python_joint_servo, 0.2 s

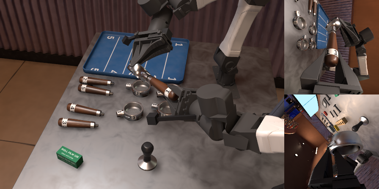R joints 15 -14 119 20 40 -92, 411 -101 234, 32 87 -37, -52 -16 -84, 8. L joints 37 -30 144 -7 55 -116, 317 27 235, 28 -93 -25, -20 -31 93, 29. Camera 404 690 819, -2 -75 -66, -100 2 0
right.servo_j([0.261, -0.237, 2.069, 0.344, 0.703, -1.609])
right.gripper.move(0.008)
left.servo_j([0.640, -0.516, 2.512, -0.119, 0.961, -2.031])
left.gripper.move(0.029)

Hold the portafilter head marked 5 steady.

right.gripper.move(0.000)
left.servo_j([0.640, -0.516, 2.512, -0.118, 0.961, -2.035])
left.gripper.move(0.019)
